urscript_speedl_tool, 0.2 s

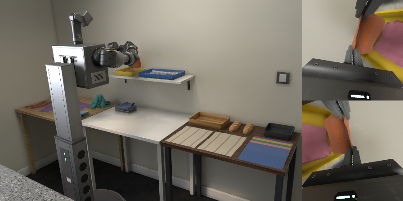R -150 320 2526, 27 50 82, 29 -86 42, 4. L -227 320 2580, 60 51 62, -29 86 -43, 4. Base. Camera 1645, -2 29 96, 100 6 0

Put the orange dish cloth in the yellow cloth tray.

speedl(in_tool([-0.015, -0.020, 0.050, -0.03, 0.00, 0.00]), a=5) # right
rq_move(241) # right
speedl(in_tool([-0.008, 0.023, 0.051, 0.05, 0.00, 0.02]), a=5) # left
rq_move(255) # left
set_base([0.000, 0.000, 0.00])
